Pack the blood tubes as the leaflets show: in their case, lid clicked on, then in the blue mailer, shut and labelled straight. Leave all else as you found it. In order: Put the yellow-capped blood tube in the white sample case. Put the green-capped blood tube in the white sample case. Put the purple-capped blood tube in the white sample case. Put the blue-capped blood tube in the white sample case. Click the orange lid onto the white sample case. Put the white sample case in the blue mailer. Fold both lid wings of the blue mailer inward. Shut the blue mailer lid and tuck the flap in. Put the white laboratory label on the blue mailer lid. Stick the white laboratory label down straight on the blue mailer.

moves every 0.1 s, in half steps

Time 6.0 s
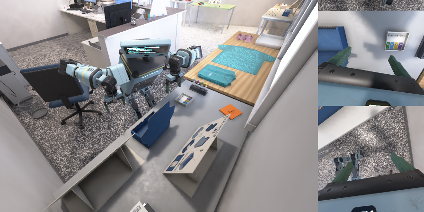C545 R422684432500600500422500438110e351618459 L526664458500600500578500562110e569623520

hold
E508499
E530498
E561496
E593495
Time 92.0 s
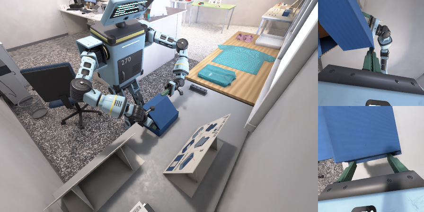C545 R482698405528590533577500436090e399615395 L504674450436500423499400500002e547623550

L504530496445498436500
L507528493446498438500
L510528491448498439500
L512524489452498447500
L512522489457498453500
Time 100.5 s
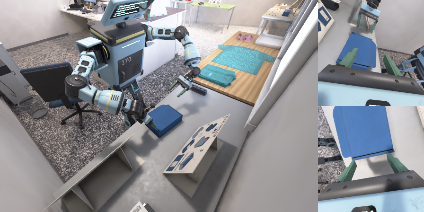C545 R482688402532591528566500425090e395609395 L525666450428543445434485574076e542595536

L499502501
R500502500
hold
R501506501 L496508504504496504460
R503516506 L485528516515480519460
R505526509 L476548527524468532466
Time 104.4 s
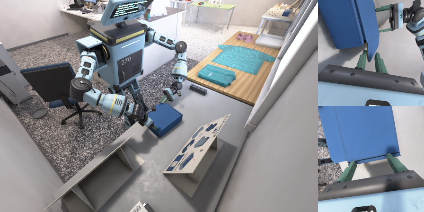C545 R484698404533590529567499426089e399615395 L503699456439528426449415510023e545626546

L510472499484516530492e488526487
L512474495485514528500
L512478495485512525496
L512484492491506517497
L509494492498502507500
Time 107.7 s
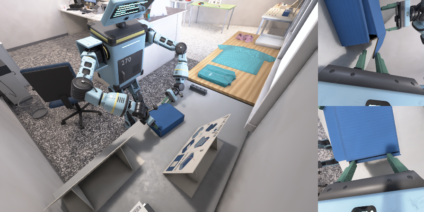C545 R486697406532591527565500424090e400614395 L508704458438530427447416511026e544628546

hold
L500500500501500501497
L503488497500504508500
L507474496496508514497
L507464496492510521500
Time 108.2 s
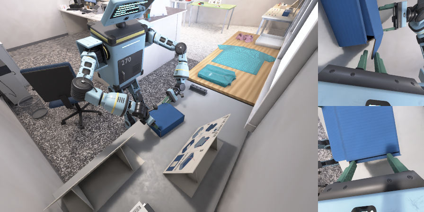C545 R487697406532591527565500424090e400614395 L508701458434526429452413513020e544627545

L504462496489512526494
L504466496489512526500
L506470495488510522500
L507478493489508518500
L507484493494506514500
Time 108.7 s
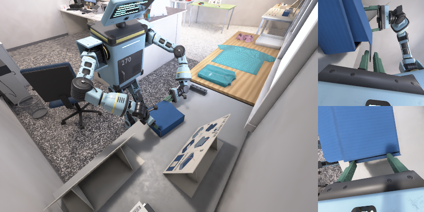C545 R486697406532591527565500424090e400614395 L510693456424504435473407526014e541632541

L504492496497504508500
L503498497500500503497
hold
L500500500500500500489
hold
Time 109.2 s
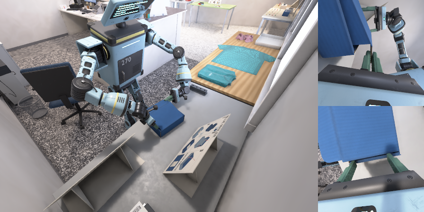C545 R487697406533591527565499424090e400614395 L511691456423500436477407527002e540633540

hold
hold
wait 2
R497510503501502501500
R494518505e503500500 L499500499
R496518504500502500500 L500494497
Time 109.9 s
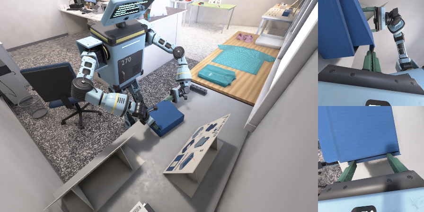C545 R486698406533591527564500423090e401613395 L511691456423501436477407527002e540633540

R496522504 L503486494496500498500
L506478489492500494500
L511474485486500491500
L514472479484500488500
R494522503 L517470477482500486500
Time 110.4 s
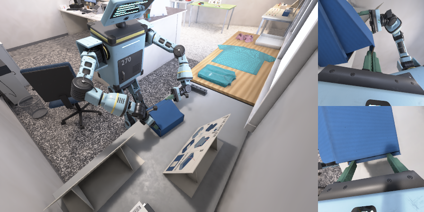C545 R486698406534590527563500423090e401614395 L513686453423501436471411534002e541630540

L518472475480500483500
L518476475478500482500
L517482477477500483500
L515488478477500483500
L514494482480500483500
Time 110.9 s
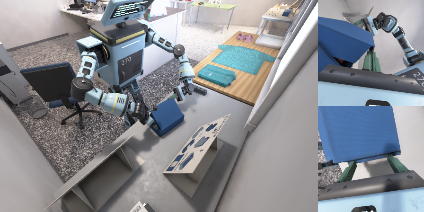C545 R486698406534590527563500422090e400614395 L517680448423500436458425550002e540629537

L511496485482500486500
hold
L503500494496498498500
hold
hold
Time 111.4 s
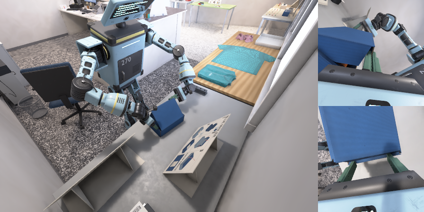C545 R486698406534590527563500422090e400614395 L518680447423501436453432556002e539630536

R494524503 L496496501511500512500
R494526503 L493492507526500523500
L490490509535500530500
L490488509538500533500
L491488508537500534500
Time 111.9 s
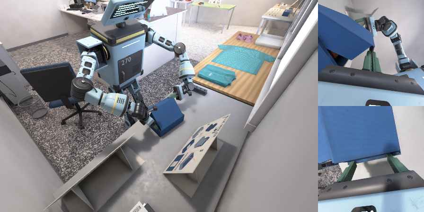C545 R486698406534590528563500423090e400614395 L516678449424501435472409532002e541626538

L493488507535500533518
L496490504527502524500e504494507
R494526503 L500494503516502515516e503498506
L512498508509500510500
L523500517507500507508
